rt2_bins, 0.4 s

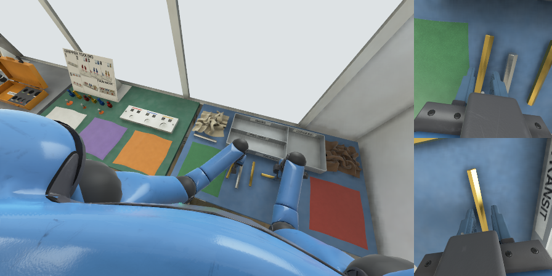R 463 -273 36, 0 0 -100, 100 1 0, 30. L 459 -28 36, 0 0 -100, -15 -99 0, 30. Base. Camera 95 20 896, 49 15 -86, 29 -96 0

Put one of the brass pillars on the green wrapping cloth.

0 127 131 121 128 128 128 173 128 128 121 128 128 128 174 128 128 128
